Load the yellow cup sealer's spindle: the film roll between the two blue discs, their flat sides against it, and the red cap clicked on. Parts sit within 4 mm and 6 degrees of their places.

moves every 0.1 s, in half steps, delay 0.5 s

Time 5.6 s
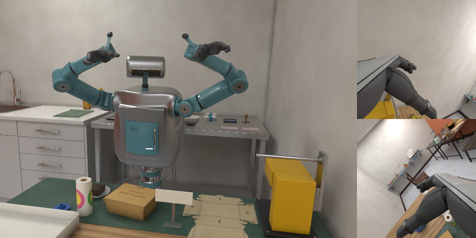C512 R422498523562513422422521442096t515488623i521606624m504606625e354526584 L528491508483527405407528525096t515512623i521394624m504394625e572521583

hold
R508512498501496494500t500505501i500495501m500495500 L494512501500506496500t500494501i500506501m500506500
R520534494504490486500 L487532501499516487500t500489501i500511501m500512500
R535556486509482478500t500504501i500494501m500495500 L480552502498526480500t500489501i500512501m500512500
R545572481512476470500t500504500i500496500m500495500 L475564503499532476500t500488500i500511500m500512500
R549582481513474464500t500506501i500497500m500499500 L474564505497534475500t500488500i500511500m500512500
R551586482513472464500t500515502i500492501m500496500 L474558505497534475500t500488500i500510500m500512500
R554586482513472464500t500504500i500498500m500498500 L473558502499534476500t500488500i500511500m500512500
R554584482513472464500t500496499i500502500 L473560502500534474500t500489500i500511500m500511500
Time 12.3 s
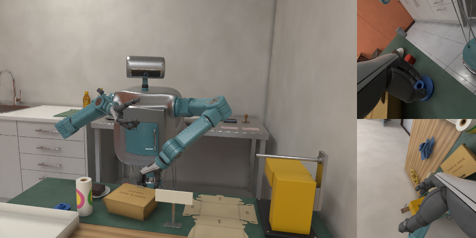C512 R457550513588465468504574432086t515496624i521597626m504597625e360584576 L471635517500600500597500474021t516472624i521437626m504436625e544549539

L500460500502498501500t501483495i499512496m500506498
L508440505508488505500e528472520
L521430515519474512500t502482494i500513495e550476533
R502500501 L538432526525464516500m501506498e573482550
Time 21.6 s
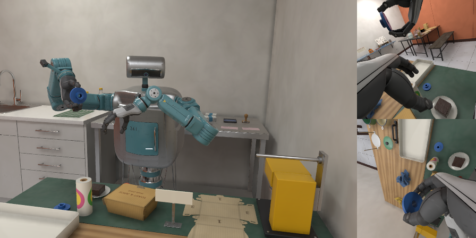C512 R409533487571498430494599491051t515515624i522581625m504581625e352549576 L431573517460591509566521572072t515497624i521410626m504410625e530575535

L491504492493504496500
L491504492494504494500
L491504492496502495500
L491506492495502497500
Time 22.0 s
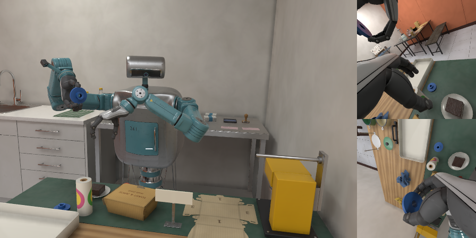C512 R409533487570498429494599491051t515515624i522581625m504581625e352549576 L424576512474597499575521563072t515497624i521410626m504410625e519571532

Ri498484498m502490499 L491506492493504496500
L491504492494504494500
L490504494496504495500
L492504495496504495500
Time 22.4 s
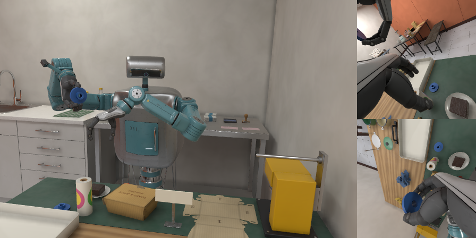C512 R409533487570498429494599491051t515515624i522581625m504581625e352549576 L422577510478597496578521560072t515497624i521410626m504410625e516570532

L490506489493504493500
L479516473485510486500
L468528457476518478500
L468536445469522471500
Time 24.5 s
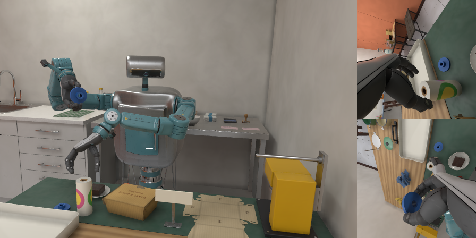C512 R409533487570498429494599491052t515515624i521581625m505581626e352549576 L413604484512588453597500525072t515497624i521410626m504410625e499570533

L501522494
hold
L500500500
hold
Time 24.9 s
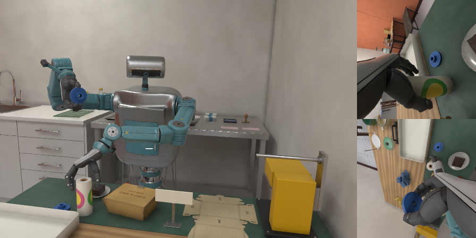C512 R409533487570498429494599491052t515515624i521581625m505581626e352549576 L415618480513587453597500525072t515497624i521410626m504410625e498577534

Lt500496500i500502500m500503500
Lt500491500i500507500m500508500
Lt500487500i500511500m500512500
Lt500488500i500511500m500512500
Lt500490500i500511500m500512500
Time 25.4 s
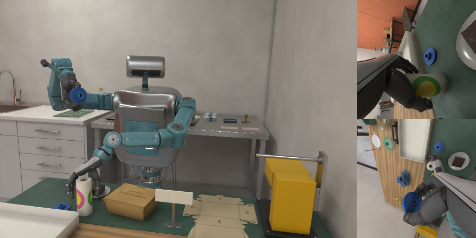C512 R409533487570498429494599491052t515515624i521581625m505581626e352549576 L415624478512587453597500525072t515497624i521410626m504410625e498579535

Lt500502500i500502500m501500500
Lt500492499i500505499m500501499
Rm500490498 Lt501481497i500510498m500504498
L500496500t502474495i500514497m500507498
L500474500m500507498
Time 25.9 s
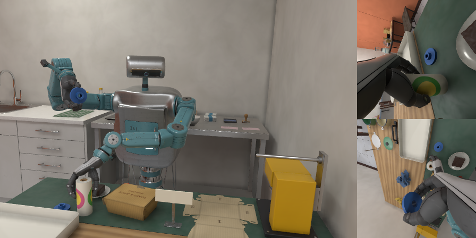C512 R409533487570498429494599491052t515515624i521581625m505581626e352549576 L415624478512587453597500525050t515486624i521420626m504421625e498579535

L502448504497498501500t502474495i499517497m500510498
L509422515489496495500e516460486
L518408532480494490500
L531408548477492488500t501474494
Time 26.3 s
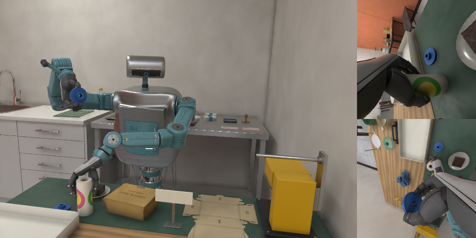C512 R409533487570498429494599491052t515515624i521581625m505581626e352549576 L415624478512587453597500525048t515485624i521423625m504422625e498579535

L543418555475490487500
L556424558475490487500
R503504499 L562428555475490487500
R511520497 L571432549475490484500
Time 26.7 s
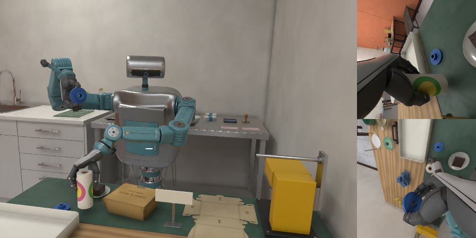C512 R409533487570498429494599491051t515515624i521581625m504581626e352549576 L416614479514585450596499526046t516484625i521423625m504423625e500575534

R523540493 L577436543475490484500
R535562489500498500500 L581436532476492485500e547458501
R543576487 L587438519475492487500e553456505
R545584488502498501500 L588438506475490487500
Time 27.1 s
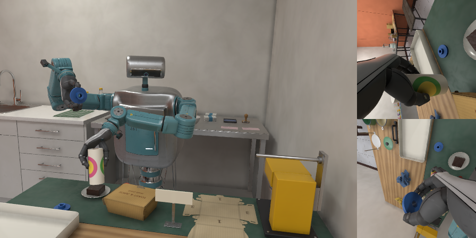C512 R409533487571498429494599491051t515515624i521581625m504581626e352549576 L425596490525573437594496533046t516484624i521423625m504423625e507567531

R545582488503498499500 L589438494476490485500
R548584487 L588438484475490484500
R546582486 L588440477473490486500t499475494m501510498
R543578487 L581442473475490487500
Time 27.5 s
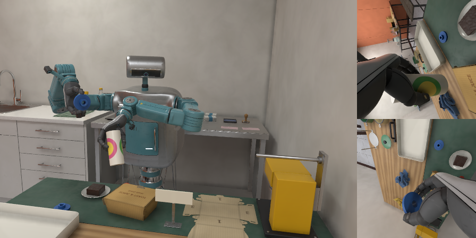C512 R413541485571498430494599491051t515515624i521581625m504581626e353554575 L441581499536557426592494539046t516484624i521423625m504423625e516559531

R540570489501498498500 L573444470479492489500
R529552492 L555456476485494490500
R518534494 L537470483490496494500e528486515
R508516498 L516486493495498497500
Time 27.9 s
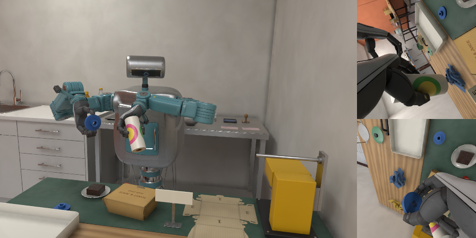C512 R423559482572499430494600492051t515515624i521581625m504581626e356563573 L460567498545539420588493546046t516484624i521423626m504423625e530552534

R502506501502500501500 L504494498
hold
R500498500
hold
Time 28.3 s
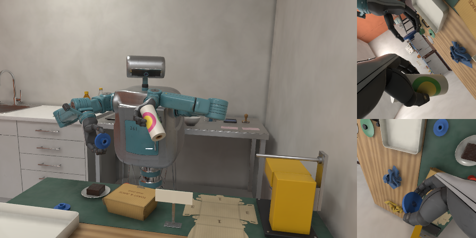C512 R432573480572498431495600493051t515515624i521581625m504581626e361570572 L476555492552522418585493552046t515484624i521423626m504422625e542549538

hold
hold
hold
hold
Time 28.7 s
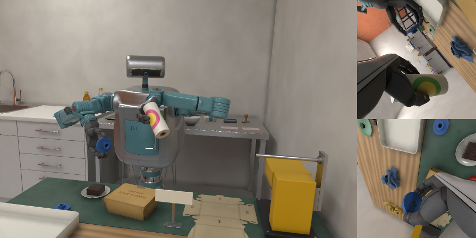C512 R433576480572499431495600493051t515515624i521581625m504581626e361571572 L478553491553520418584493553046t515484624i521423626m504422625e544548539

B501500503
B504502512
B509505525
R503500499 B514507538
B518508549
B521510558
B523512565
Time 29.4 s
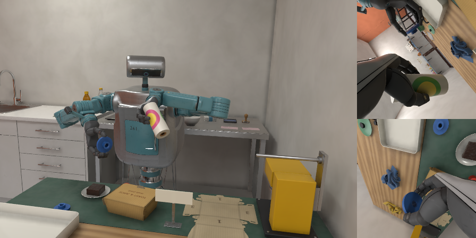C512 R433575480573499431495600493051t515515624i521581625m504581626e362571571 L479553491554520418584493554046t515484624i521423626m504422625e544548539

R503500499 B525513570
B525514572
B525514573
B525513571
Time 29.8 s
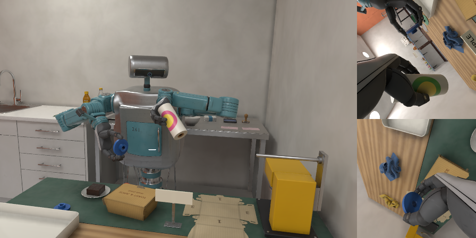C512 R453575472580499440496600493051t515515624i521581625m504581626e372571555 L497554488562520424578493562046t515484624i521423626m504422625e556548543

B524512566
B521511559
L499498502498498499500 B518509550
B514507540
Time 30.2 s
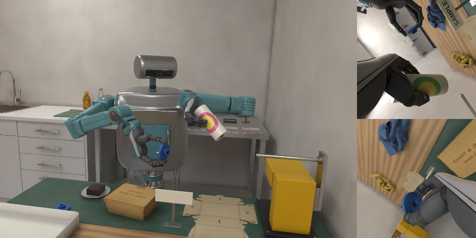C512 R493575462591499458497600492051t515515624i521581625m504581626e396571526 L532554488577520439563493578046t515484624i521423626m504422625e578548555

B510505528
B505503515
hold
hold
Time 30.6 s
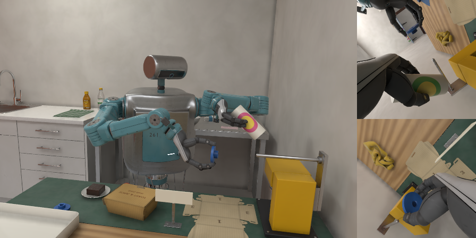C512 R532576462597499478499600492051t515515624i521581625m504581626e424571504 L566554495588520456546493589046t515484624i521423626m504422625e597548570

Lt501475494
hold
hold
hold
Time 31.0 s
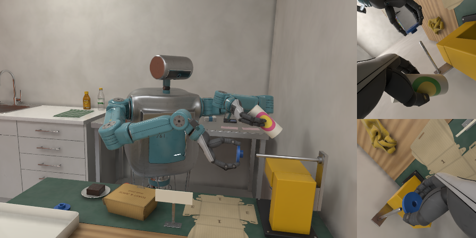C512 R550576464599499487499600492051t515515624i521581625m504581626e439571497 L581554500592519465536494593046t515484624i521423626m504422625e605548578

hold
R512498496
R524498491
R532498490
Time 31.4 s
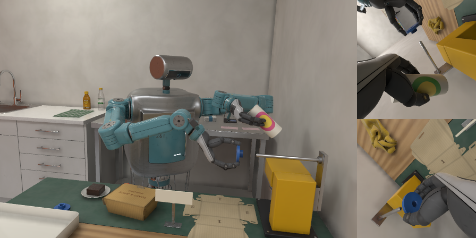C512 R550575465599499487500600492051t515515624i521581625m504581626e438571497 L580554500592519465536494593046t515484624i521423626m504422625e604548577

R535498489499500497500
R531498491
R525498494500500500500
R520498498
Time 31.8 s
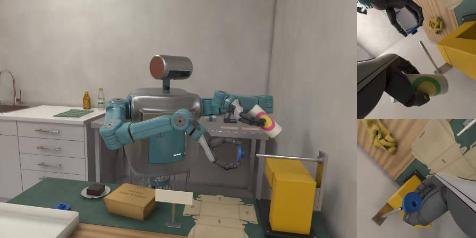C512 R551575464599499487500600492051t515515624i521581625m504581626e439571497 L580553500592519465536494593046t515484624i521423626m504422625e604548577

R518500497
R521500497
R524500496
R531498496
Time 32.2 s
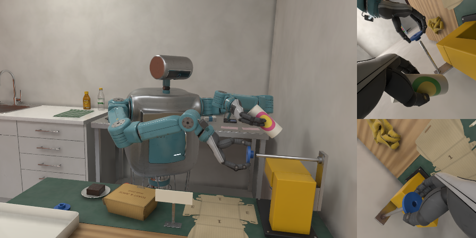C512 R558575462599498487501600491051t515515624i521581625m504581626e447569499 L580554500592519465536494593046t515484624i521423626m504422625e605548577

R534498495t501525495i500484498m500489497
R529498495
R519498496
R508498498
